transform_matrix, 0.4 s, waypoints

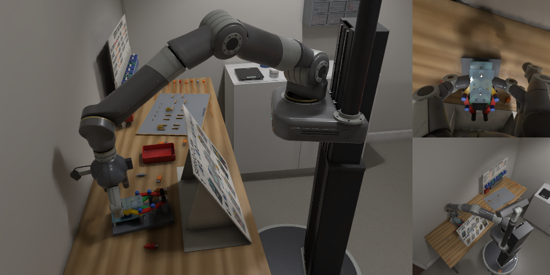R 620 395 935, -1 -3 -100, 41 -91 2, 43, tips 0 -34 159, 30 96 176, 0 32 161, -30 96 176. Base. Camera 222 1142 1611, 14 -86 -50, -99 -14 -4
matrix: 0.913 0.408 -0.013 0.620 0.407 -0.913 -0.028 0.395 -0.024 0.020 -1.000 0.935; gripper: 0.043; thumb: 0.000 -0.034 0.159; index: 0.030 0.096 0.176; middle: 0.000 0.032 0.161; ring: -0.030 0.096 0.176
base: 0.000 0.000 0.000

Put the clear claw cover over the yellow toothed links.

matrix: 0.913 0.408 -0.013 0.620 0.407 -0.913 -0.027 0.395 -0.022 0.019 -1.000 0.931; gripper: 0.028; thumb: 0.000 -0.026 0.155; middle: 0.000 0.018 0.156
base: 0.000 0.000 0.001
